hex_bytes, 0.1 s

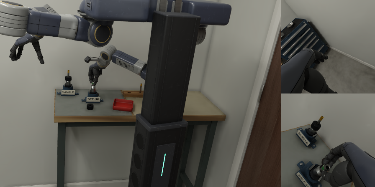R -196 587 1590, -1 100 5, -55 -5 83, 13, tips 15 33 124, 24 61 125, 6 61 125, -10 42 56, -22 42 51. L -434 390 1254, 4 99 14, 97 0 -25, 96, tips 15 12 123, 21 -106 124, 4 -106 125, -13 -107 122, -28 -104 102. Base. Camera 704, 4 37 93, 99 -11 0

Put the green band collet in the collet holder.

8007FA81B800800800FEC800800800800800800800800800800800800800800800800800800800800800000800800800800800800800800800800800800800800800800800800
